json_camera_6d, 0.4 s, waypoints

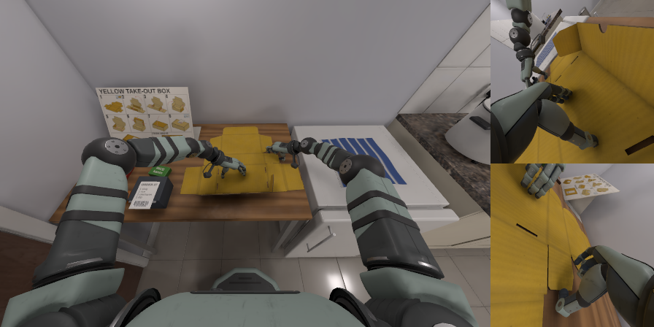R 145 -37 831, -16 45 88, -83 -55 13, 33, tips 10 7 92, 13 69 92, 5 37 62, -8 34 56. L -54 53 750, 3 63 78, -99 14 -8, 81, tips 13 9 103, 18 -89 104, 3 -90 105, -11 -90 102. Base. Head 0 52. Camera 634, 0 -62 -78
{"right": {"position": [0.145, -0.037, 0.831], "rotation": [-0.541, 0.705, -0.459, -0.826, -0.547, 0.134], "gripper": 0.033, "thumb": [0.010, 0.007, 0.092], "index": [0.013, 0.069, 0.092], "middle": [0.005, 0.037, 0.062], "ring": [-0.008, 0.034, 0.056]}, "left": {"position": [-0.054, 0.053, 0.750], "rotation": [0.162, 0.762, -0.627, -0.986, 0.145, -0.079], "gripper": 0.081, "thumb": [0.013, 0.009, 0.103], "index": [0.018, -0.089, 0.104], "middle": [0.003, -0.090, 0.105], "ring": [-0.011, -0.090, 0.102]}, "base": [0.000, 0.000, 0.000], "head": [-0.001, 0.900]}

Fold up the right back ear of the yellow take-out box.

{"right": {"position": [0.139, -0.039, 0.828], "rotation": [-0.539, 0.702, -0.467, -0.803, -0.595, 0.034], "gripper": 0.031, "thumb": [0.014, 0.010, 0.092], "index": [0.013, 0.070, 0.092], "middle": [0.005, 0.037, 0.062], "ring": [-0.009, 0.034, 0.056]}, "left": {"position": [-0.056, 0.062, 0.760], "rotation": [0.165, 0.752, -0.638, -0.986, 0.129, -0.103], "gripper": 0.081, "thumb": [0.012, 0.006, 0.104], "index": [0.018, -0.089, 0.104], "middle": [0.001, -0.092, 0.106], "ring": [-0.011, -0.090, 0.102]}, "base": [0.000, 0.000, 0.000], "head": [-0.002, 0.897]}
